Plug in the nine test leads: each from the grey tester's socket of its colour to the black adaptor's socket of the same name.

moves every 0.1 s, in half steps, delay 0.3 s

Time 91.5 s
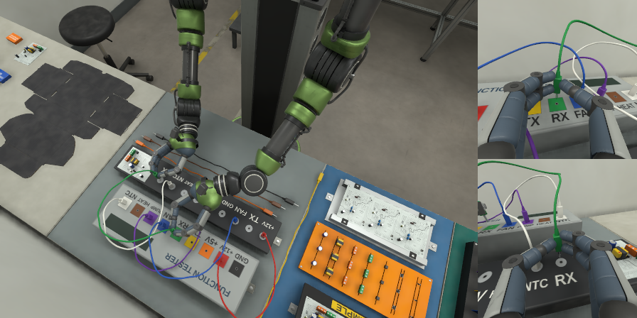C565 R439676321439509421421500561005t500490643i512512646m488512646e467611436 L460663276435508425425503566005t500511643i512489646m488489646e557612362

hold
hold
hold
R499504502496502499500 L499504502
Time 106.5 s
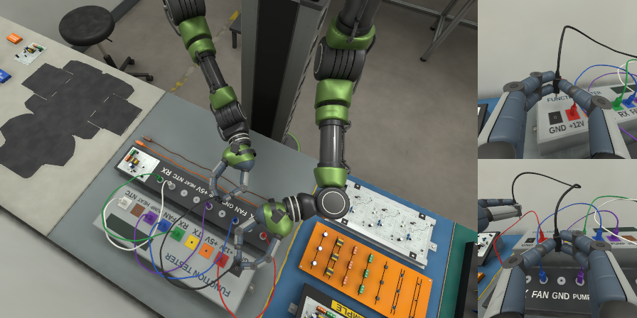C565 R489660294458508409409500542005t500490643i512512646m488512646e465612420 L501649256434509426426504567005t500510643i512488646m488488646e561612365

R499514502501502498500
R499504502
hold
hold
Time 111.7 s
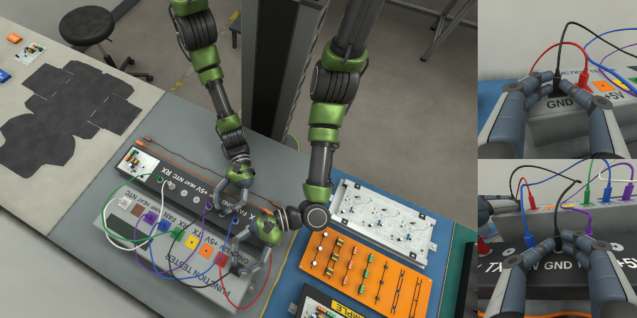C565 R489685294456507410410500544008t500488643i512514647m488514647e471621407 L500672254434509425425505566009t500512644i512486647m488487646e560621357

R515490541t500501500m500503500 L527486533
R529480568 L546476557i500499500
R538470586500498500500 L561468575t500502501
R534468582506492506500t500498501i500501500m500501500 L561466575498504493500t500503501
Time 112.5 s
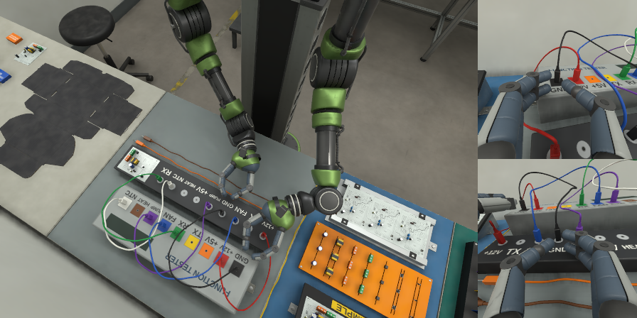C565 R495680307458510410409498542014t500486644i512517647m488518647e463622424 L510667266434510425426506567016t500516644i512483647m488483646e562622375

R484474552527472520500 L535486546496514471500
R472476554526476522500t500499500 L533486546498514470500
R460480554528480523500 L531490543499514468500
R447484553531484526500 L526492541501514468500
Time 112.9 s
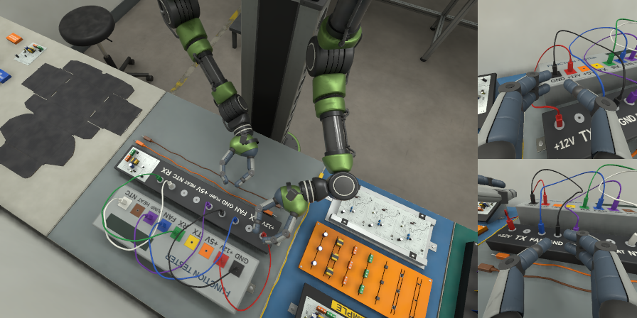C565 R495676315471519406405484526019t500482645i512518647m488518647e454620438 L516664274431518430433519572019t500519645i512483647m488482647e560621382

R439488553533488527500 L525494538501514468500
R433490552533490527500 L521496535501514466500
R430490554531490526500 L521498535501516466500
R428492553532490524500 L520502533501516466500
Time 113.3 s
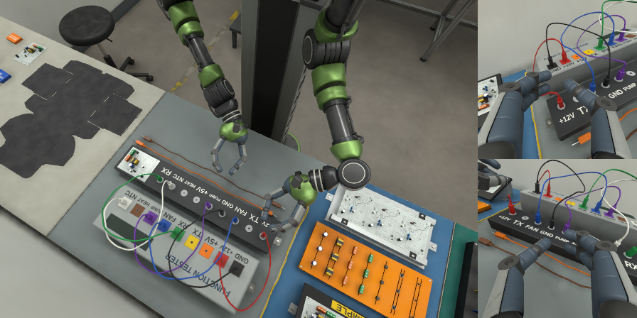C565 R488673324479531407406469511020t500481645i512518647m488518647e452616452 L521662282430530436443530577019t500519645i512483647m488482647e559620387

R426492552532490524500 L518504532501516466500
R422494551534490525500 L515506531502516465500
R418496552533490527500 L513508528502516465500
R414498552536490525500 L511512527502516465500
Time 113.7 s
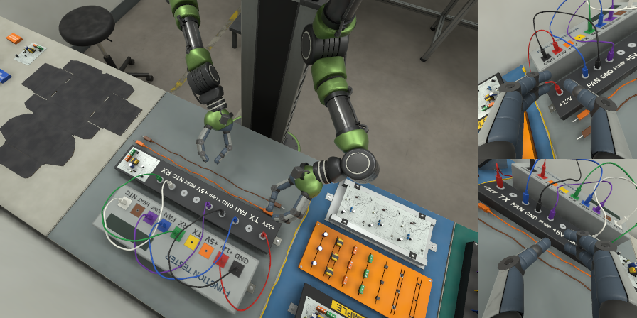C565 R477672333479545413411454498020t500481645i512518647m488518647e458612462 L525663287431544442457539581019t500519645i512483647m488482647e558619390

R409500553537490526500 L510516525503518463500
R405504551539490527500 L508518526503520461500
R401508552540488525500 L506522524503520461500
R400510549543488524500 L505526521504520459500
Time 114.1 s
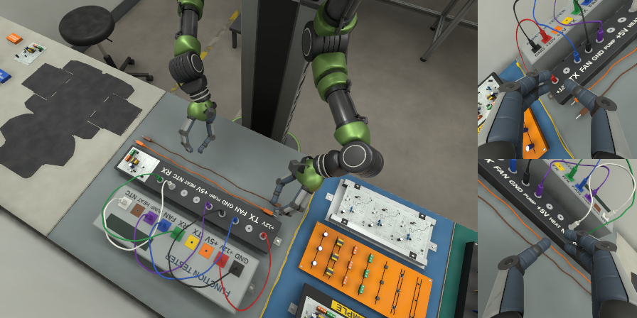C565 R463672341477557421419444483020t500481645i512518647m488518647e470610466 L527665292437558449473546585019t500519645i512482647m488482647e560619392

R398512549543486522500 L504528518504522459500
R399516545544484520500 L502532518504522459500
R402520542545482518500 L503534516502522458500
R411524536546480514500 L501538515503522456500
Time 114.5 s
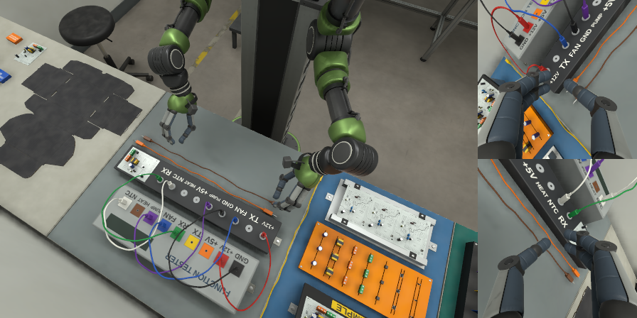C565 R447673350473570434429439464020t500481645i512518647m488518647e481612459 L528669296446572457494548588019t500519645i512483647m488482647e563619391

R418528533547478512500 L500540513503524456500
R429532526545478510500 L497542509505524457500
R439534521544476507500 L497542508504522459500
R454532516541476504500 L497540508503520461500
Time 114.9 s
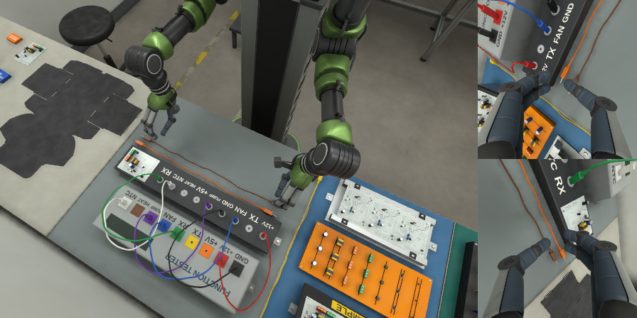C565 R432676357473582450440445442020t500481645i512518647m488518647e481617446 L529675299460584464517545588019t500519645i512483647m488482647e566620387

R466530511538478501500 L499536504501518466500
R480526508530482500500 L499530504501514473500
R488520504523486500500 L499522502501510479500
R495512502 L499514502501506485500
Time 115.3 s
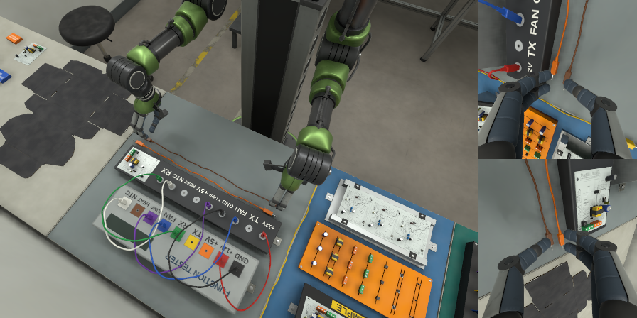C565 R422682361476591467451459423020t500481645i512518647m488518647e475620436 L529682300477593470537537585019t500519645i512482647m488482647e567621381

L501506503
R502502501503498499500
R502500501
hold
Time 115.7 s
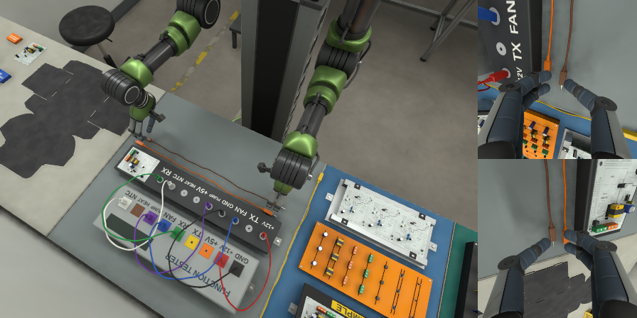C565 R420686362478595477457469415020t500481645i512518647m488518647e472621431 L529686301486595472546531583019t500519645i512482647m488482647e567621378

hold
hold
hold
L501500503
hold
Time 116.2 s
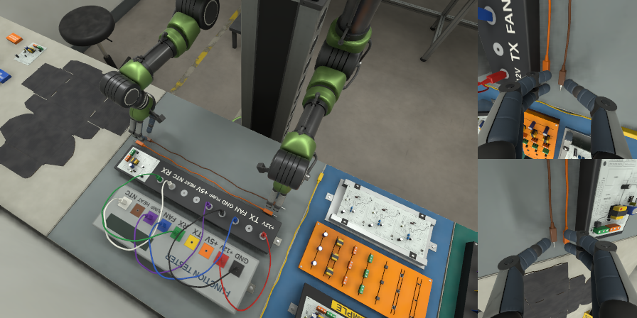C565 R420686362479595477458470414020t500481645i512518647m488518647e472621431 L529686301487595472546531583019t500519645i512482647m488482647e567621378

hold
R501500503 L502502501
R501502503e500490500 Le498490499
Re500480500 Le499480497
Re499468497 Le499468497
Re497462497 Le498462495
Re497460497 Le498460495
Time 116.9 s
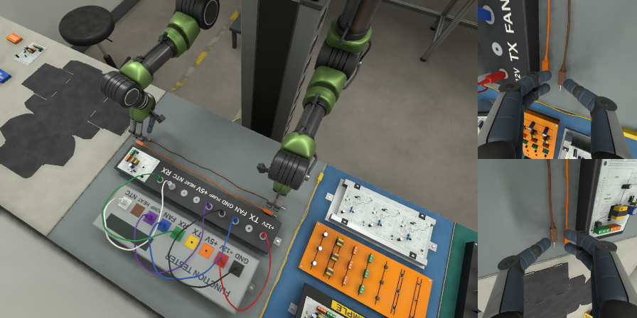C565 R420686362479595478458470414020t500481645i512518647m488518647e472620431 L529686301487595472546531583019t500519645i512482647m488482647e567620378

R500498500e497462497 Le498462495
Re499470497 L501498503
R501498503
hold
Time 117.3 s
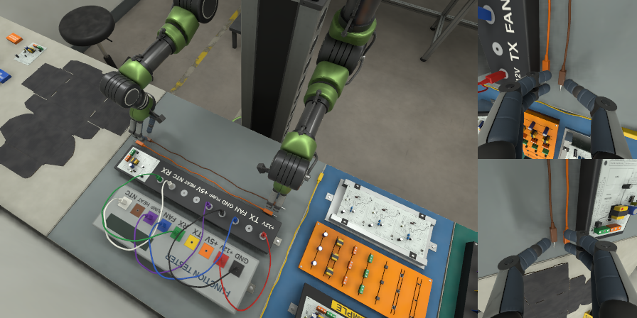C565 R420686362479595477458470415020t500481645i512518647m488518647e471614430 L529687301487595472546531583019t500519645i512482647m488482647e567614377

hold
hold
hold
R501500498508502496500 L500498500506500494500
R499500496515504493500 L500500500512500485500
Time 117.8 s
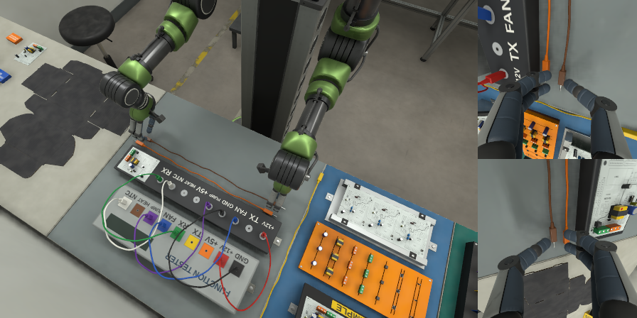C565 R420686362479595477458470414020t500481645i512518647m488518647e471611430 L529686301487595472546531583019t500519645i512482647m488482647e566611377

R498502493520506490500 L499500497516498480500
R498506493519506490500 L499506497516498480500
R499514496513506492500 L499514497
R500524500 L500522500507500492500
R499530502508502496500 L501528503506500496500
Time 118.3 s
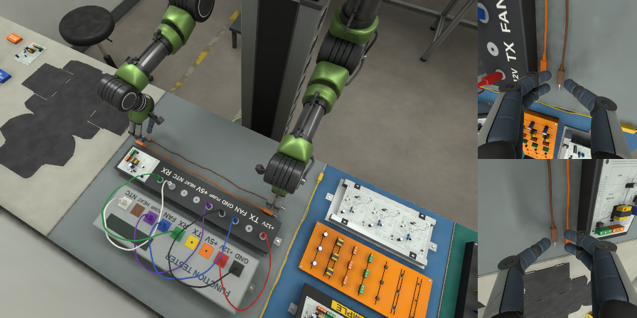C565 R420686361482597486455479413020t500481645i512518647m488518647e467612424 L529687301494597478548522585019t500519645i512482647m488482647e564612372

R501532503508500496500t500504500i500495500m500496500 L501532503508500494500t500497501i500505500m500505500
R500526500t500505500m500495500 L500528500508500496500t500496501i500506500m500506500
R500520500t500505500i500495500m500495500 L499520497t500495500i500506500
R500514500503500499500t500505500i500494500m500495500 L500514500503500499500t500494500i500506500m500506500
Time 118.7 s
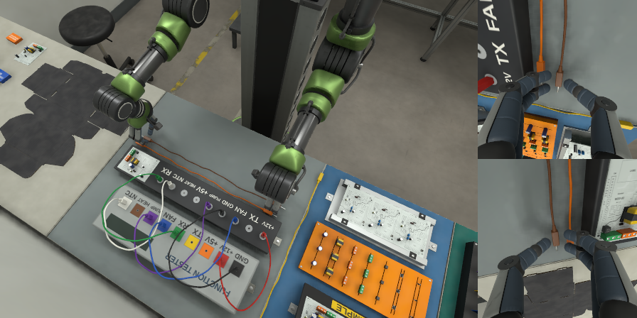C565 R420690361485599492452485413020t500481645i512518647m488518647e465612420 L529691301499598483549515586019t500519645i512483647m488482647e562612368

R500512500t500505500i500494500m500495500 L500514500t500494500i500506500m500506500
R498514499t500501500i500499499m500499499 L501516498t500499500i500502499m500502499
R499516497t500512494i500489495m500489495 L499518497t500487494i500513494m500512495
R499518497t500524486i500478489m500478489 L499520497t500475485i500523488m500522488
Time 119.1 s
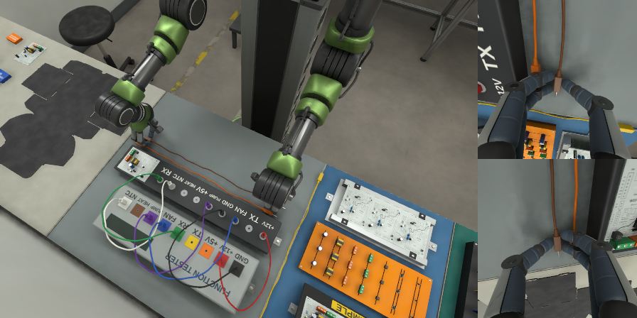C565 R420693361486599494452488413009t500487645i512513647m488513647e463612419 L529693301501599486549512586009t500514646i512488648m488487647e560612365

Rt500532479i500472485m500472485 Lt500467478i500529483m500529484
R499504496 L498506495
R499492497497500501500t500530481 L497494497497500501500t500469480m500527485
R501476498495500502500 L496478499492500504500i500528485
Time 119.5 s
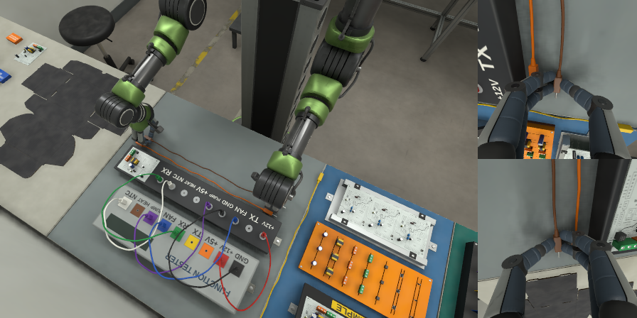C565 R420694361486599494452489413005t500489643i512512646m488512646e463612418 L529694301501599486549511586006t500512644i512489647m488489646e560612365

R503462499490500505500 L496462501487500506500
R506454500487500508500 L498454506487500508500
R509456503487500508500t500525485i500476488m500477488 L500456511487500508500
R507468505489500507500t500521489i500480490m500481491 L501470509
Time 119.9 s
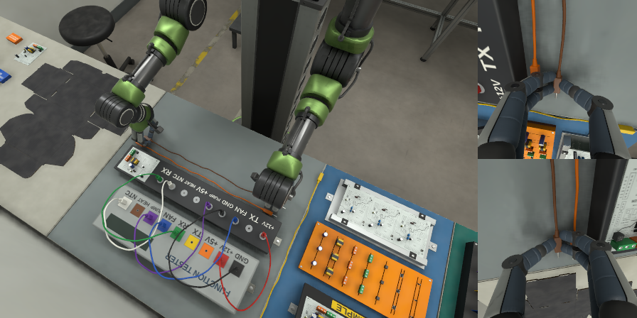C565 R419692361486599493452487413005t500490643i512512646m488512646e465612420 L528692300500599484549514586005t500511643i512489646m488489646e562612368

hold
R500494500i500480491 L500494500497500501500
hold
hold
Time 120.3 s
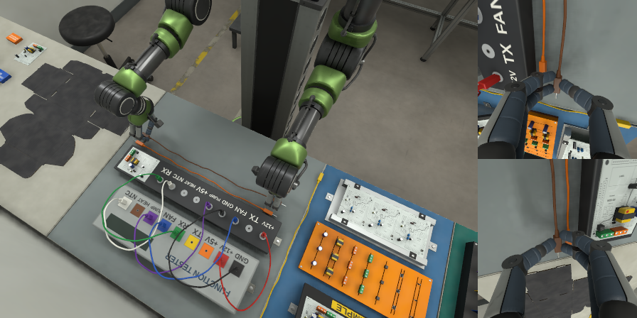C565 R421686361482597486453479414005t500489643i512512646m488512646e468612425 L528686301496597478548521585005t500511643i512489646m488489646e564612372

hold
hold
R504488501494504498500 L499488504498496506500
R505476498488508498500 L494476504495494513500
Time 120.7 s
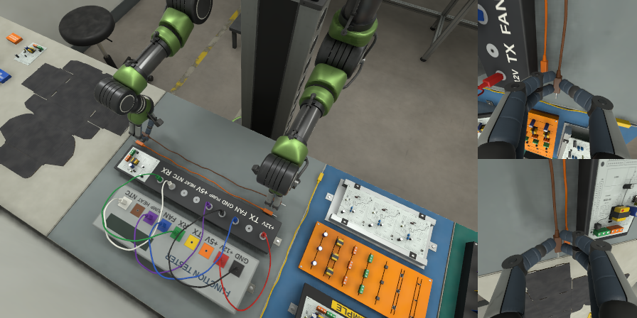C565 R420685360482597485453478414005t500489643i512512646m488512646e468612425 L528686301496597477548522585005t500511643i512489646m488489646e564612373

R508460494478512496500 L489460507495490521500
R512448491472516494500 L486448510493486527500
R513434488467520492500 L483434513492482533500
R514424484463522491500 L478424515492480540500
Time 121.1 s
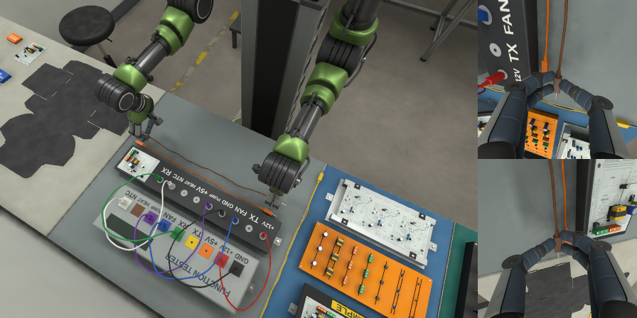C565 R421683360482597482451476417005t500489643i512512646m488512646e469612428 L527683301493597476545525586005t500511643i512489646m488489646e566612375

R515420482461524490500 L473420516493480542500
R516418478459524490500 L470418519495480545500
R516418474458524487500 L466418518497480545500
R517418470459524485500 L464418519497480545500
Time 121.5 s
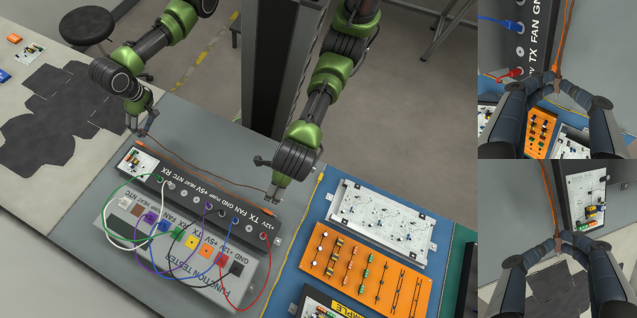C565 R423672357483593466441463428005t500489643i512512646m488512646e474611433 L524673303477593470531536588005t500511643i512489646m488489646e569611383

R516420466459522483500t500523488i500478489m500480490 L461420520497482545500
R516422461459522483500 L459424519498482546500
R515426459460520481500 L455428520500484547500
R515430457460520481500 L452432517500484547500
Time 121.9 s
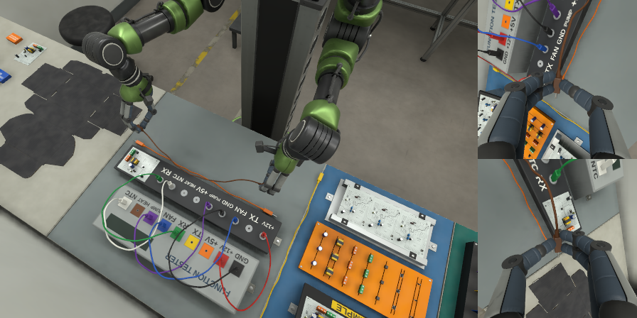C565 R426659352483584448429453447005t500489643i512512646m488512646e479610437 L518659306459584464510543590005t500511643i512489646m488489646e570609391

R514436454460520481500t500526485i500476487m500477488 L449438518500484547500
R514440450460520481500t500528483i500473486m500475487 L447444517500486547500
R512446447461518480500t500530481i500472484m500473486 L445450517502486547500
R511454445461516480500 L443456516502486547500
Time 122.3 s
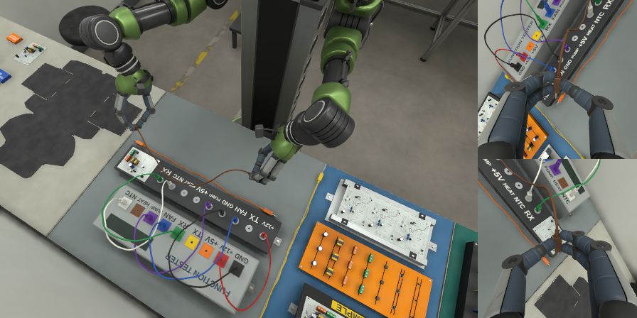C565 R428647345484572433419452467005t500489643i512512646m488512646e482609439 L510647309442571459490543590005t500511643i512489646m488489646e572607398

R509460444459516477500 L440464515504488548500
R508468441459516477500 L438472512504490548500t500470481i500529484
R506476441459516477500 L437480510505490546500
R505482438459516477500 L435490509505490546500
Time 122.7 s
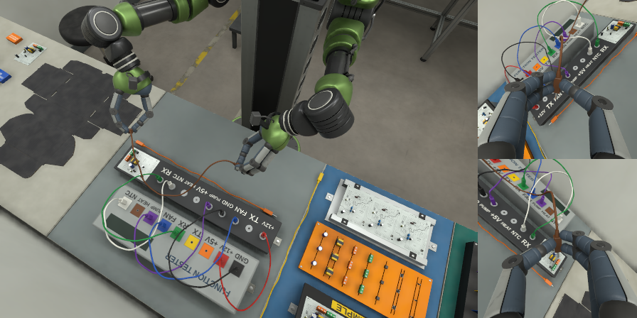C565 R430638336484557420411456487005t500490643i512512646m488511646e483608439 L500638311429554454472537588005t500511643i512489646m488489646e574605402

R504492434457514476500 L433500508505490546500
R504502429457514476500 L430514507505490546500
R501518424459514477500 L425530503504492544500
R501530420462514480500 L422546500505492540500
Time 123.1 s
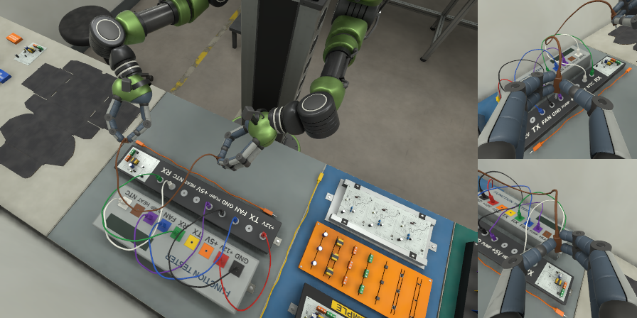C565 R431633325482540410406467504005t500490643i512512646m488511646e482609440 L489635313420535451458526587005t500511643i512489646m488489646e578604401

R498546421466514482500 L422564498504490536500
R497558425472514484500 L425578495504490529500
R497570431477512488500 L434590494503490522500
R497576437482512491500 L441598492503490516500
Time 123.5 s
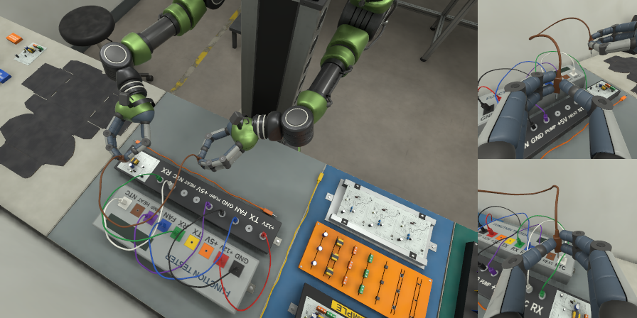C565 R431636312479521405403482517005t500490643i512512646m488511646e476610436 L476639313416516448449512585005t500511643i512489646m488489646e581607393

R495580447487510493500 L451604493503488510500
R496580456491510495500 L458606493502488505500
R497576467495510496500t500527484i500474486m500475488 L470600494502488501500
R498568476499510497500t500524486i500476487m500478489 L479590495503490497500
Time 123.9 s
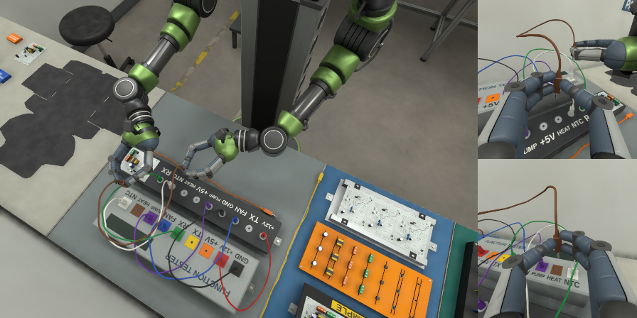C565 R430647300473510404404492526005t500490643i512512646m488511646e469612428 L465654311418506443443503582005t500511643i512489646m488489646e575610380

R497554484501508498500t500521489i500480491m500481491 L487572495504490495500
R499540491 L491556497
R501524496 L496534499501496496500
R501512498
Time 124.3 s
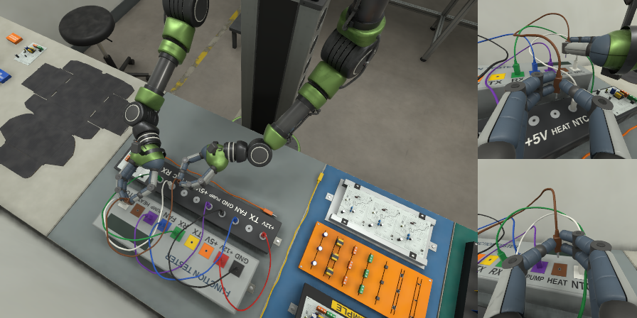C565 R429659295468508406405495532005t500489643i512512646m488512646e464612420 L460670310422506438438501578005t500511643i512489646m488489646e566612371

hold
hold
hold
hold
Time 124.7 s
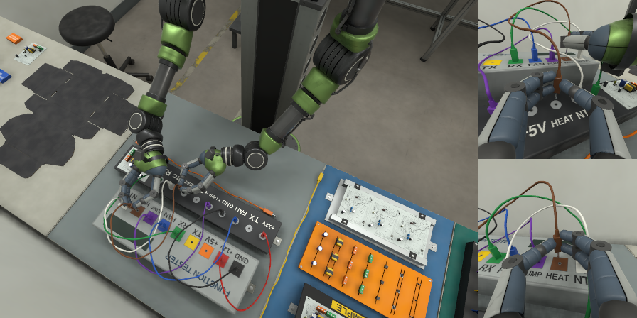C565 R429663294467508406406495533005t500489643i512512646m488512646e463612418 L459676309424508436436502577005t500511643i512489646m488489646e564612369

R501504504501502498500 L499506502502500501500
R500508506 L499512502
R500512506 L499516502
R499514504 L499516502502498501500
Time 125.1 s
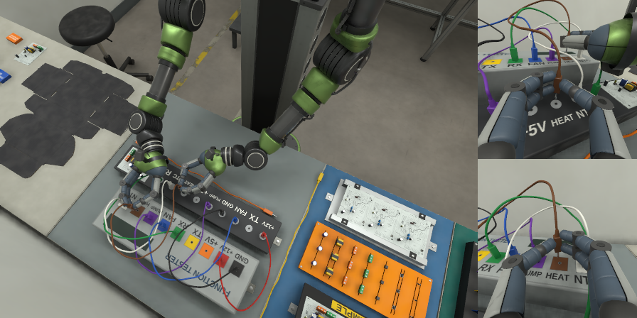C565 R429664294467509406406495533005t500489643i512512646m488512646e463612418 L459676309424508436436502577005t500511643i512489646m488489646e564612369

R499514502 L499514502
R500514500 L499514502
R502518501 L502518501
R502520501 L502524501
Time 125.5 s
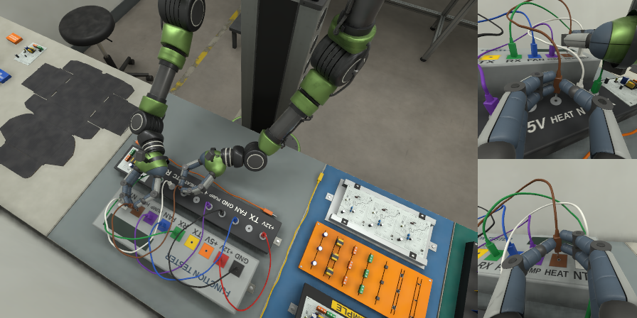C565 R429666294466509406406496534005t500489643i512512646m488512646e463612417 L459679309424509436435501576005t500511643i512489646m488489646e561612367

R502526501 L502526501
R501528503 L501530503
R501532503t500524487i500477489m500478489 L500530500
R501530503t500527484i500475487m500475487 L502530501
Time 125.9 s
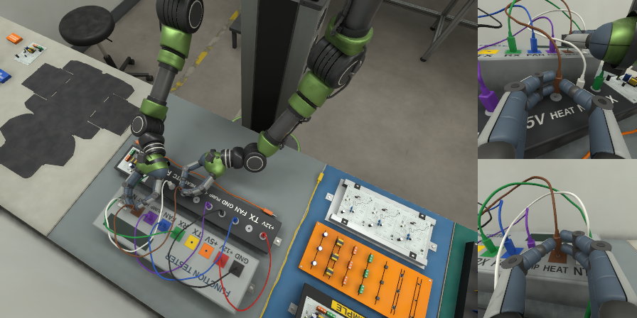C565 R429668294466509406406496534005t500489643i512512646m488512646e462612414 L459682309424509435435500576005t500511643i512489646m488489646e558612365

R501528503t500530481i500472485m500473485 L502526501
hold
hold
hold
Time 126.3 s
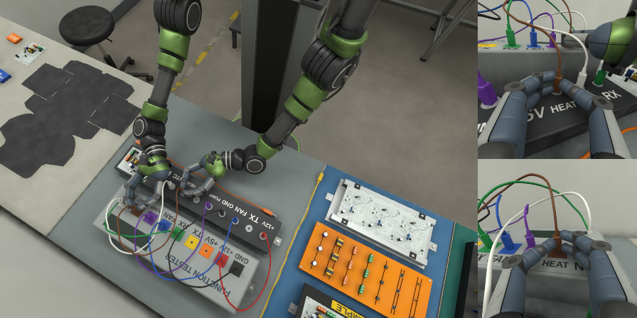C565 R429671294466508406406496534005t500490643i512512646m488512646e460611411 L459684309424507435435501576005t500511643i512489646m488489646e554611362

hold
R501516503t500526484i500475487m500476487 L500518500t500484492i500515494m500515494
R501514503t500513494i500487494m500487494 L500516500t500500501i500501500m500501500
R501512503t500497501i500501499m500501499 L500512500t500502500i500499500m500499500
R501508503t500491503i500506500m500506501 L502508501t500503500i500498500m500498500
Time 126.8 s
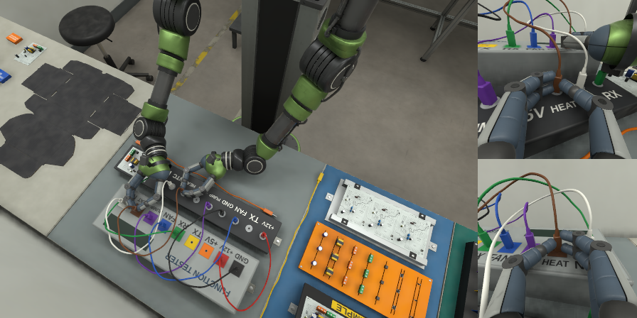C565 R429672294466508406406496534005t500490643i512512646m488512646e460611411 L459684309424507435435501576005t500511643i512489647m488488646e554612362

R502502505t500490503m500506500 L504502501t500503499i500498499m500497499
R504494512t500491503i500505501m500506501 L509498505m500497500
R508490524t500497501i500502501m500506501 L520494516
R515486541 L534490529t500499500i500499500m500497501
